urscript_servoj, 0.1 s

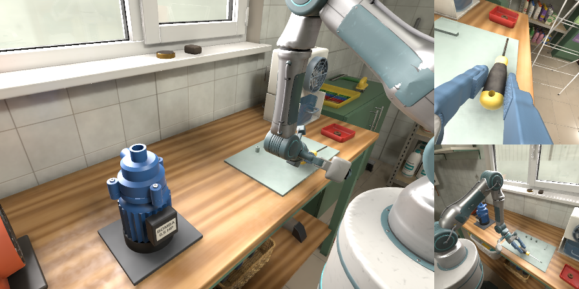R joints -14 53 129 -99 57 3, 474 -101 46, 31 -78 -55, -93 -37 -1, 32. Torso joints 271. Base. Camera -127 487 539, 81 -31 -50, -35 -94 3
servoj([-0.2445, 0.9287, 2.2493, -1.7352, 0.9992, 0.0553])
rq_move(163)
set_torso([0.271])
set_base([0.000, 0.000, 0.0000])

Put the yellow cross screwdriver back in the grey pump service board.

servoj([-0.2458, 0.9337, 2.2478, -1.7377, 1.0073, 0.0630])
rq_move(190)
set_base([0.000, 0.000, 0.0001])
